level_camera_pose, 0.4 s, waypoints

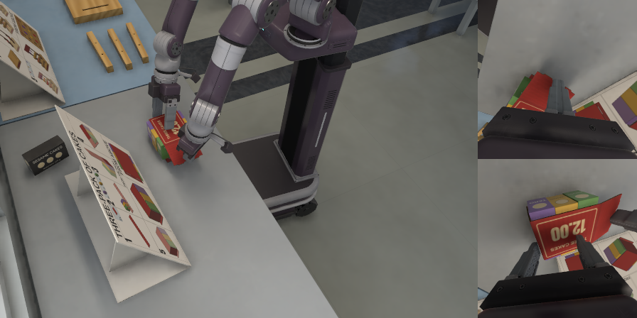R -166 956 910, -9 92 -37, 54 -27 -80, 71. L -81 974 787, -21 97 14, -53 1 -85, 0. Base. Camera 1888, 5 78 63, 100 -6 0
R459739478491592463554473420071 L480744447479597514447501415000 B500500500

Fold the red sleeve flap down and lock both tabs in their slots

R459739478491592462554473420071 L479753448479597514447501415000
